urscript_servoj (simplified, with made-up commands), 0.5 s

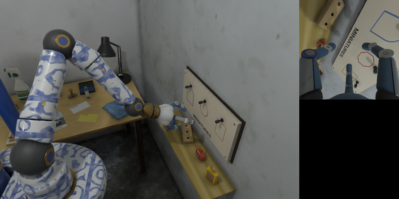R joints -80 45 -50 127 3 -30 39, 551 272 169, 82 21 -53, 51 12 85, 75, tips 0 -46 147, 39 23 147, -40 23 146. Torso joints 510. Base. Camera 395 -403 820, 1 79 -62, 100 -5 -4
servoj([-1.3908, 0.7867, -0.8642, 2.2187, 0.0487, -0.5286, 0.6754])
rq_move(120)
set_thumb([0.000, -0.046, 0.147])
set_index([0.039, 0.023, 0.147])
set_middle([-0.040, 0.023, 0.146])
set_torso([0.510])
set_base([0.000, 0.000, 0.0000])

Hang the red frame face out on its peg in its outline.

servoj([-0.8038, 0.6091, -0.3829, 2.0420, -0.4243, -0.0750, 0.7607])
rq_move(119)
set_index([0.040, 0.023, 0.147])
set_base([0.000, 0.000, -0.0001])
